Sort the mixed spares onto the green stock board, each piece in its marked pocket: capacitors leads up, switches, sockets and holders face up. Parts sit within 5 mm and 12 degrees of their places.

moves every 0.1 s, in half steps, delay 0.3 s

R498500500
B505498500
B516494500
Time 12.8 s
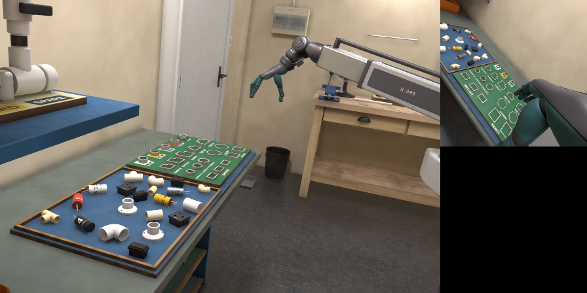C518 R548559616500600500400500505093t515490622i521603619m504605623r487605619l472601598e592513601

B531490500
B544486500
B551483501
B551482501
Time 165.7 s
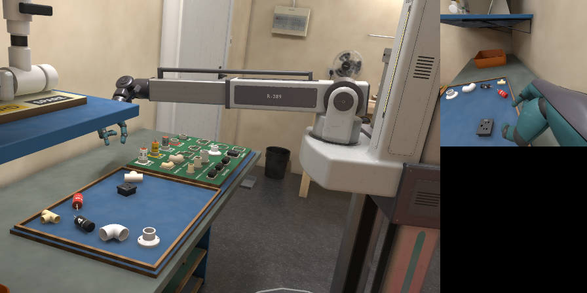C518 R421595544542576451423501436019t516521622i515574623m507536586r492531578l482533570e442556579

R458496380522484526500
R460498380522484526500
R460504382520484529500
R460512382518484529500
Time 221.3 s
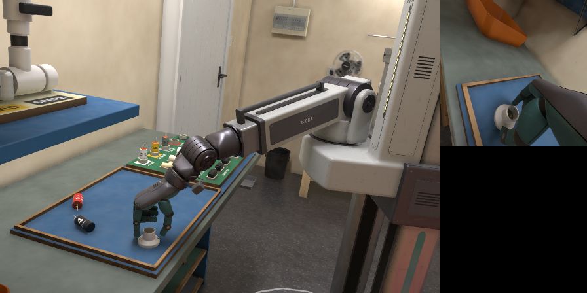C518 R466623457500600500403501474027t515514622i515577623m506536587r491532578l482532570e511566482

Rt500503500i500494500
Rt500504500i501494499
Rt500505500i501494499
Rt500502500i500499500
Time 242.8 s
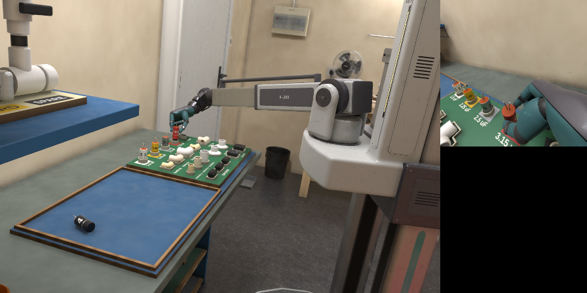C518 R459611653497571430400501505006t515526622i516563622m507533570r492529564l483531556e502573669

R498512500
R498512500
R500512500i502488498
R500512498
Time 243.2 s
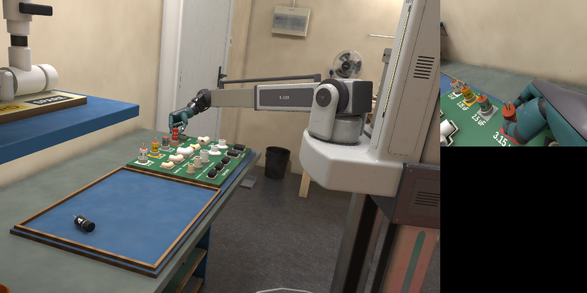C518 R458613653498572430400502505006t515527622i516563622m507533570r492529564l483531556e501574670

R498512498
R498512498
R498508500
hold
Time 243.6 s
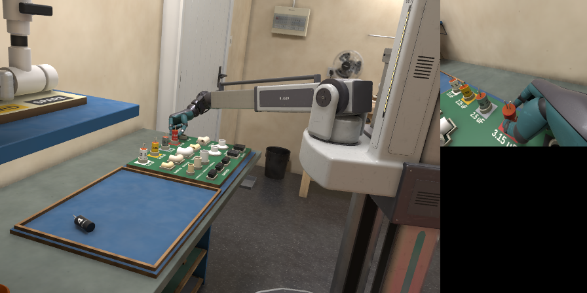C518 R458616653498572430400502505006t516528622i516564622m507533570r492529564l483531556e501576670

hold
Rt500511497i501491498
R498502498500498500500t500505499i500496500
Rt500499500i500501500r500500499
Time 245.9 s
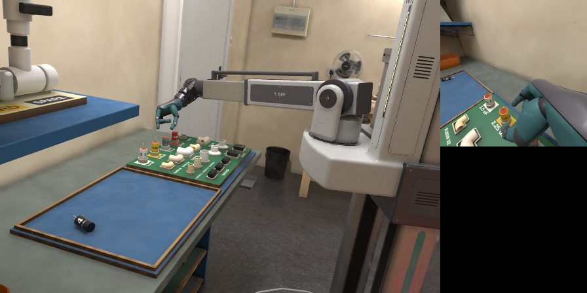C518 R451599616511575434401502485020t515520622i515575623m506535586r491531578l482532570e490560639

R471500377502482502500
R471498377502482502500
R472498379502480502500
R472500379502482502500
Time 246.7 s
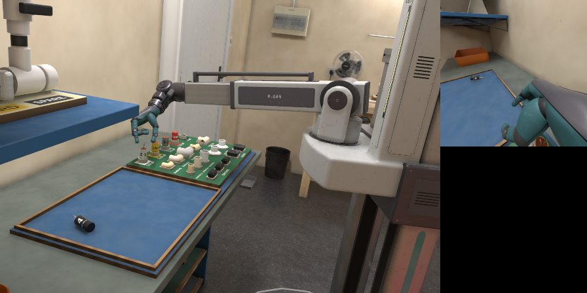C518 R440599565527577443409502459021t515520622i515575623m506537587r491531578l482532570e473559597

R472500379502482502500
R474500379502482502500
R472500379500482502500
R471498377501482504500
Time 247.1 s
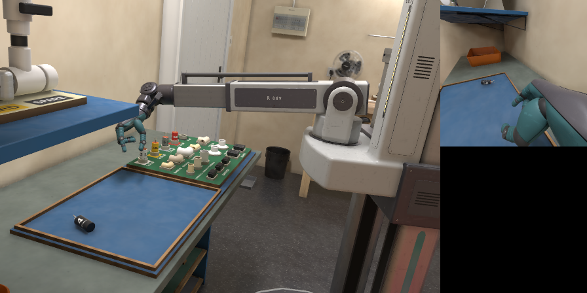C518 R435599539534578448415501447021t515520622i515575623m506537587r491531578l482532570e464558576

R472498379501482504500
R474500379500482502500
R472504379500482502500
R472508379501484504500
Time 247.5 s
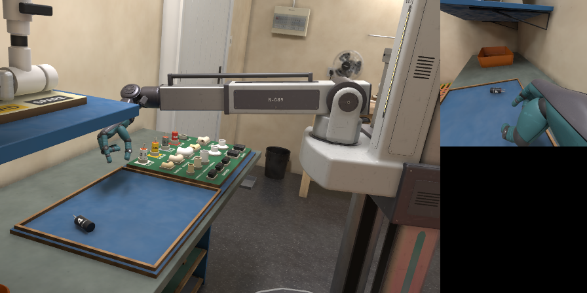C518 R430599514539580455423501436021t515520622i515575623m506537587r491531578l482532570e454558554

R473520383501484504500
R476536391500484502500
R481556414500488502500
R486568442498492502500
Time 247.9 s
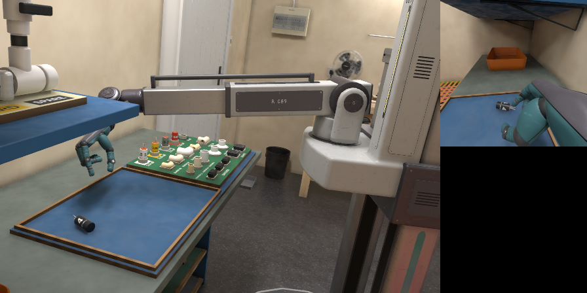C518 R426600492544581461432501427021t515520622i515575623m506537587r491531578l482532570e444558532

R492564469498496502500
R496548489
R498526500500500500500
hold
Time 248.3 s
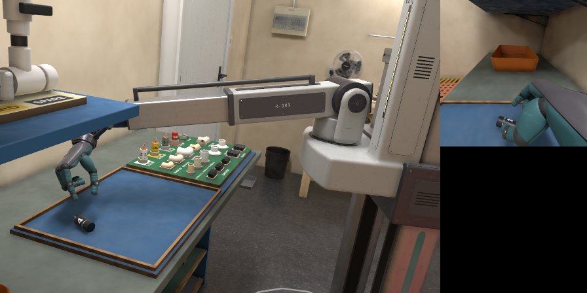C518 R421610470546582466440501420021t515520622i515575623m506537587r491531578l482532570e436567515

hold
R498498502
hold
hold
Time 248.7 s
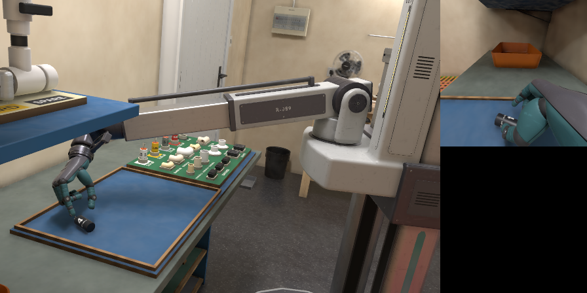C518 R421617468547582467441501419021t515520622i515575623m506537587r491531578l482532570e435573513

R501498504
R501498506
hold
R498500502
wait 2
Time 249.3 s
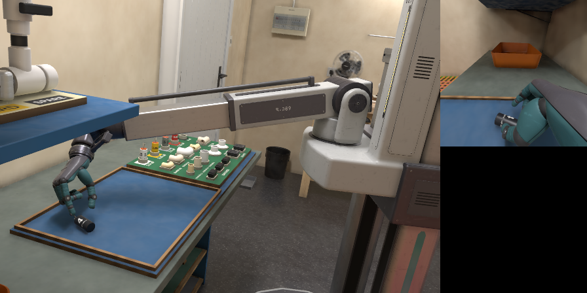C518 R421617468546582467441500419021t515520622i515575623m506537587r491531578l482532570e436573513

R500510502500502500500
R502522502
R502534500500502500500
R500540500500502500500
R500534502
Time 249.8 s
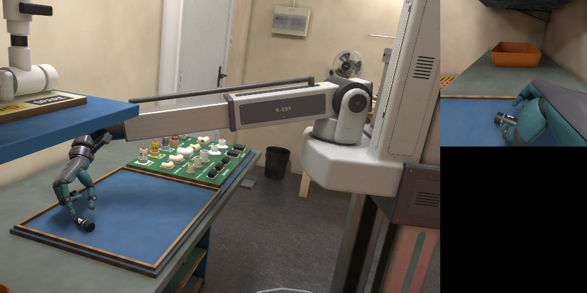C518 R421619468546582466440501420021t515520622i515575623m506537587r491531578l482532570e436573514

R500524502
R500512502
hold
hold
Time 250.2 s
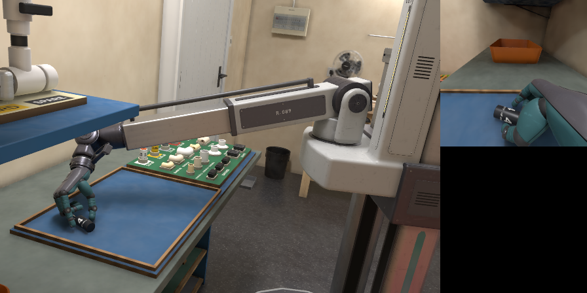C518 R421626468546582466440501420021t515520622i515575623m506537587r491531578l482532570e436580513

Rt500501500
Rt500505500i500496500
hold
Rt500504500i500496500
Rt500503500i500496500
Rt500503500i500496500
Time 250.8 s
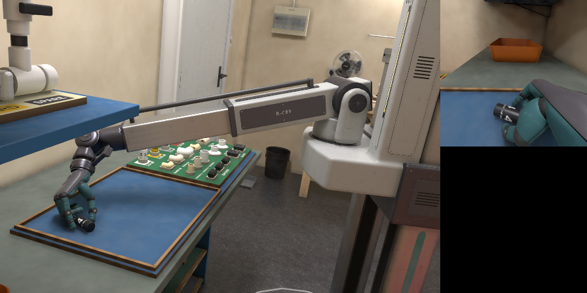C518 R421627468546582466440501420019t515522622i515574623m506537587r491531578l482532570e436581513

Rt500503500i500496500
Rt499504500i500495499
Rt500504500i501495499
Rt500502499i500497499m500500499
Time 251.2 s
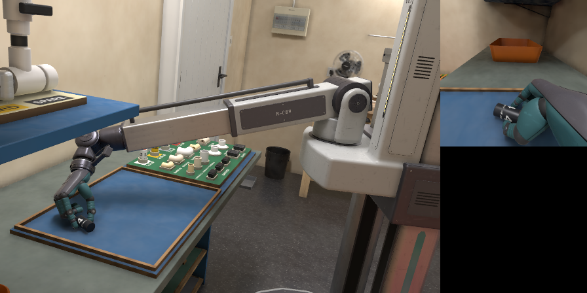C518 R421627468546582466440501420012t515526622i515570623m506537587r491531578l482532570e436581513

Rt501507497i501493499m500499497r500499497l501500499
Rt501512496i501489498m500498496r500499496l501499496
R498498502m500498496l502499496
R498484502i502489498m500498496r500499496l502499496
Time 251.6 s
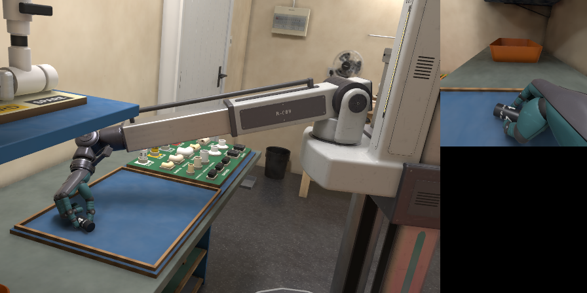C518 R421627468546582466440501420009t515527622i515566622m506537587r491531578l482532570e436581513

R500466502t502511497m500498496r500499496l501500496
R501442506500502502500m500499496r500499496l501499496
R502422510m500499496r500499496l501499496
R504402520500506502500m500499496r500499496l501500497
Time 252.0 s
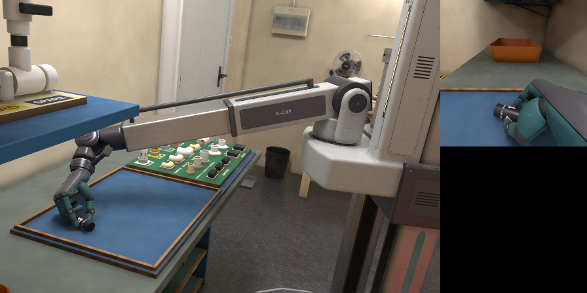C518 R421626468546582466440501420006t515529621i515565623m506535582r491530575l483531565e436580513

R507390533503508504500m500499496r500499496
R513394553505514507500m500499496r500499496l500501498
R518406568510518510500m500499496r500500496
R523430585513524512500m500499496r500500496l500500498
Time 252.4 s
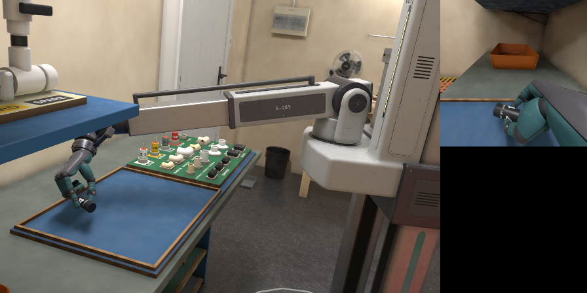C518 R421614469544583466439500421006t515528622i516565623m506533578r491529571l484530561e438567515

R523454595513526514500
R525476603515528513500m500500497r500500496
R526488609519530513500
R527498615521532512500
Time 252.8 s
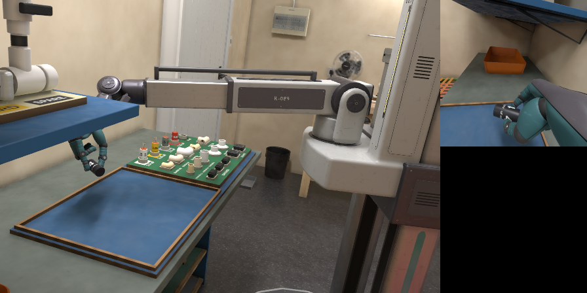C518 R424591483533588466428500430005t515528622i516565623m507532573r492529567l484531557e450547525

R527500617523532512500
R527500617522532510500
R527500617524532509500
R528502619524534509500
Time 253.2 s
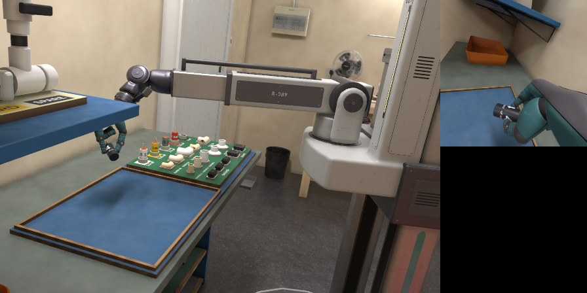C518 R429588505517594472415500448005t515528622i516565623m507532570r492528565l484531556e467542538

R526502619526534507500
R526502617525534505500
R525502615527534503500
R526502617527534501500
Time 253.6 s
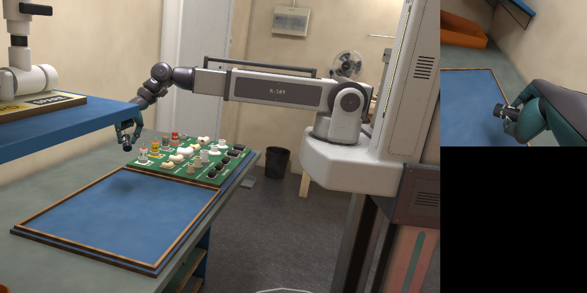C518 R435588530505599484405500469005t515528622i516565623m507532570r492528565l483531556e482539548

R523502616527534501500
R521502616526532499500
R522502618528534498500
R521502616528534496500
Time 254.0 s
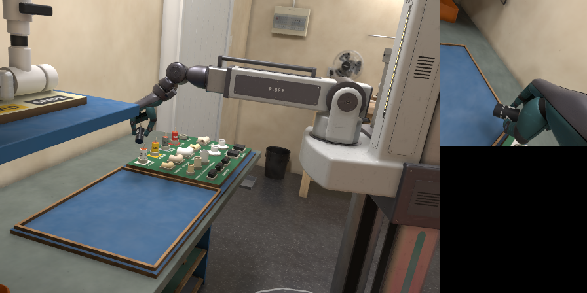C518 R440588552500600499400500490005t516528622i516565623m507532570r492528565l483531556e492538556

R521502616527534495500
R522502618527534493500
R521504616525534491500
R520504618524534489500
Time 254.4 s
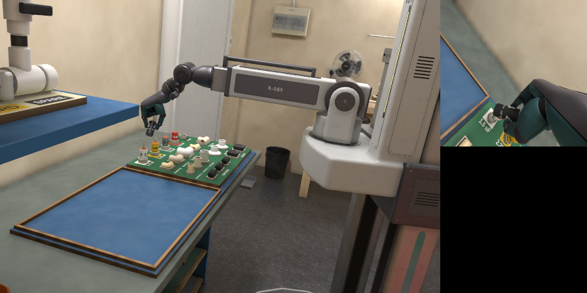C518 R445588579503598518401500517005t516528622i516565623m507532570r492528565l483531556e496538563

R520504618526534489500
R520504618526534487500
R520504618524534485500
R518504619521534484500
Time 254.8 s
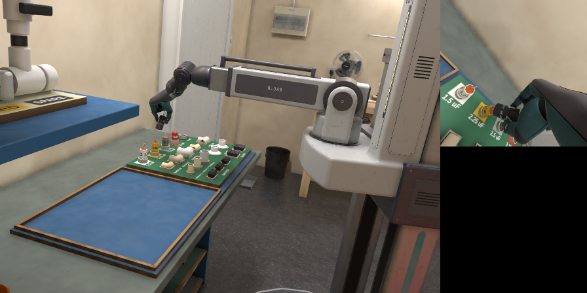C518 R451588604515594532408500540005t516528622i516565623m507532570r492528565l483531556e494540572

R518504619521532484500t503511497i501490498
R518504619521532482500
R518506619519532482500
R517512615519532482500
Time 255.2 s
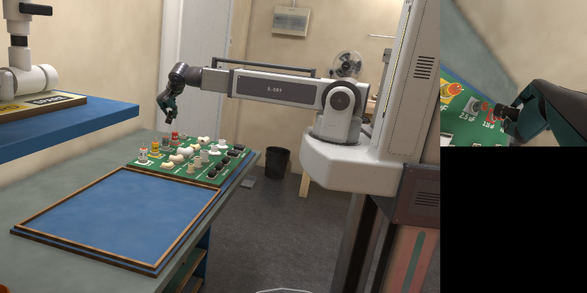C518 R456588629532586540421501561005t516528622i516565623m507532570r492528565l483531556e487542585

R515522607516530480500
R514540599513528481500t500511497i501489498
R512558591511526484500
R510574569509518486500
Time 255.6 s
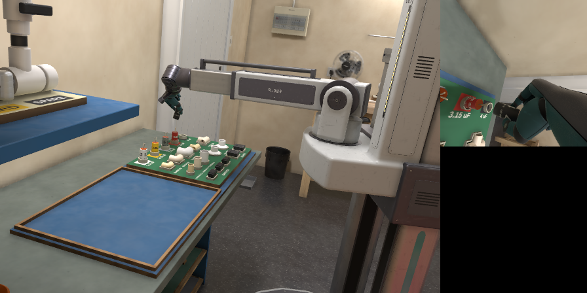C518 R461589653551575541437500578005t518529622i516566623m507532570r492528565l483531556e477547601

R505582546506512491500
R500572522503506495500
R500552508
R500528502t499511496
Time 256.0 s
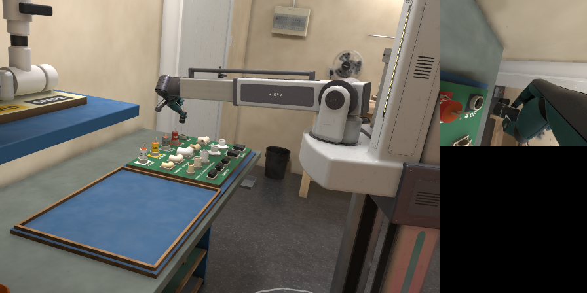C518 R465599671566566536452500588005t517528622i515565623m507532570r492528565l483531556e468560617

hold
hold
hold
hold
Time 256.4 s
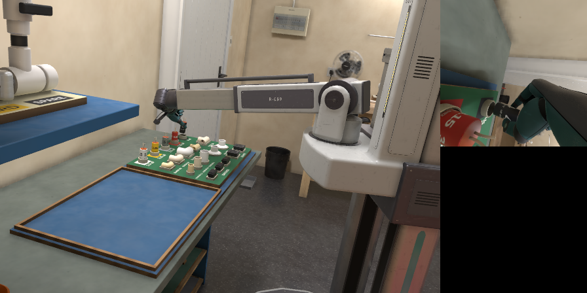C518 R465610674569564535455500589005t517528622i515565623m507532570r492528565l484531556e466570620

hold
R498500498
hold
R500500498
R500500498
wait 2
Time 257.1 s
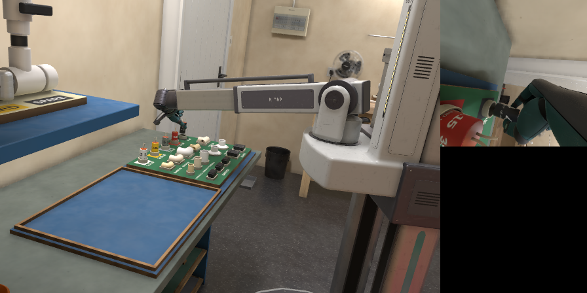C518 R465610674568564535455500589005t516528621i515565623m507532570r492528565l483531556e466570620

R500504502
R503508504498500498500
R503510504496500499500
R501510504
R500512502498500500500
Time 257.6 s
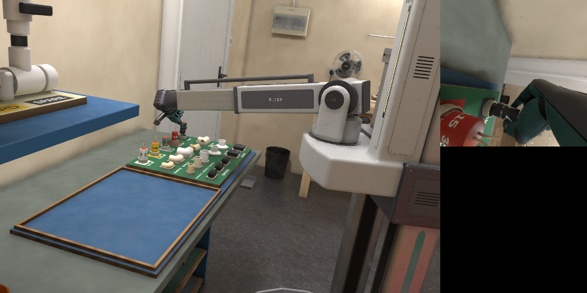C518 R465611674568564535455500589005t516528621i515565623m507532570r492528565l483531556e466571620

R500512500
R498512498
R498512498
R498512500
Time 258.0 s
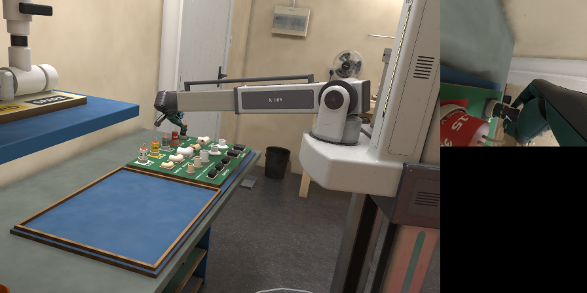C518 R466613675569565534455502589005t516528621i515565623m507532570r492528565l483531556e466572621

R500512500
R500510500
R500506498
hold
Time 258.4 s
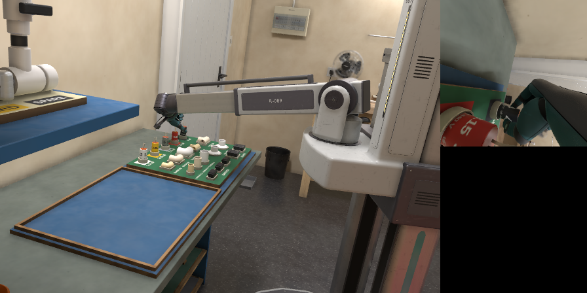C518 R466616675569565533455502589005t516528621i515565623m507532570r492528565l483531556e466574622

hold
hold
R498500500500498500500t500508498i501493499r500500499
Rt500502500i500498500
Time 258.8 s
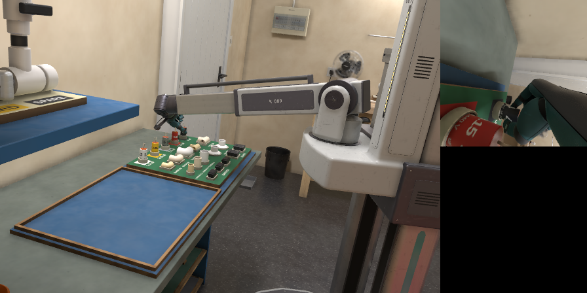C518 R466617675569565534455502589005t516528621i515565623m507532570r492528565l483531556e466575621

Rt500499500i500501500r499500500l500500499
Rr500500499l500500499
Rt501500499i500501500r500500499l500500501
R500500500t501499500i500501500r501500500l500500501
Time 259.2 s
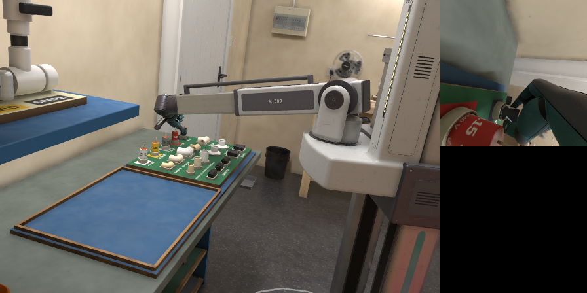C518 R465617675568565534454502589007t515527622i515565623m507532570r492528565l484531556e467575621

Rt500497500i499504500
R500498500t500492500i500509500m500501507r500500503l500500502
R498488500t499490500i500511500m500501506r499502506l500500509
R500472498500502500500t499489500i500512500m500502511r499502507l500500507
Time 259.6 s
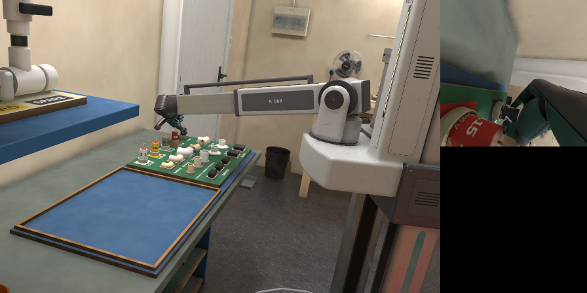C518 R466617675568565534454502589009t516526621i515567623m507532570r492528565l483531556e467575621

R505450495t500492500i500509500m500502507r500501503l500500506
R512434487t500496500m500501504r500502504l499502508
R525424475m500501503r500501503
R537424462m500501503r500501503
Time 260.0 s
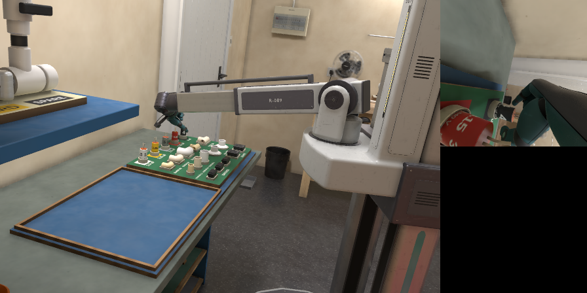C518 R466613675568565534454502589027t515514622i515580623m507533579r492530572l483530562e467573621

R545432452r500500502
R549446449m500501503r500500502l500501502
R548458454m499501503
R541466459
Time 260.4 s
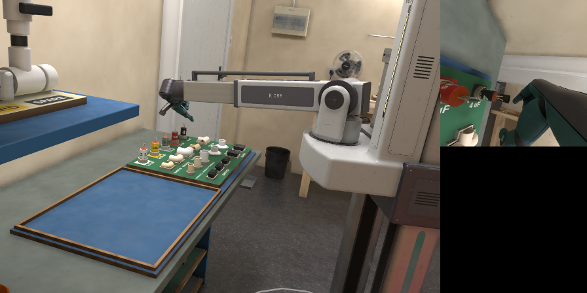C518 R471600670568565534454502589032t515512622i515583623m507535583r492531576l482532569e472560616

R528478468
R520490478
R510496490
hold
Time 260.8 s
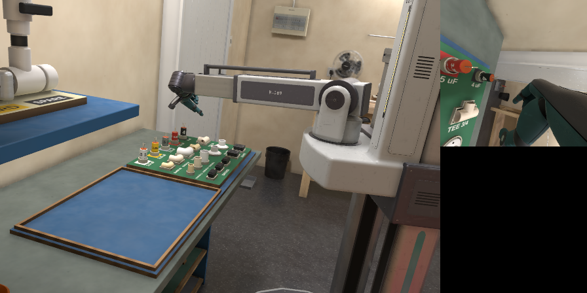C518 R481590660568565534454502589032t515512622i515583623m506536586r492531578l481533570e482552607

hold
hold
hold
hold
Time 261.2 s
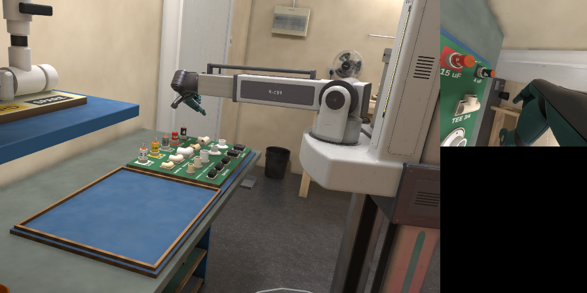C518 R484588657568565534454502589032t515512622i515583623m506536586r492531578l481533570e485550604

hold
hold
hold
hold
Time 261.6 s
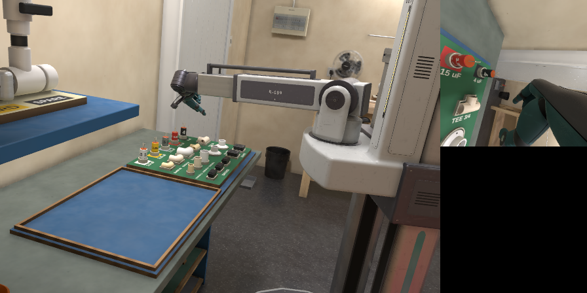C518 R483588657568565534455502589032t515512622i515583623m506536586r492531578l481533570e485550604

hold
hold
hold
hold
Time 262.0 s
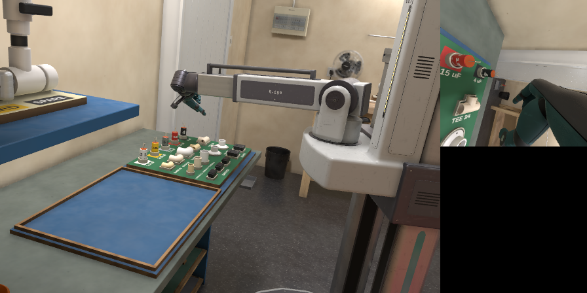C518 R483588657568565534455502589032t515512622i515583623m506536586r492531578l481533570e485550604

done
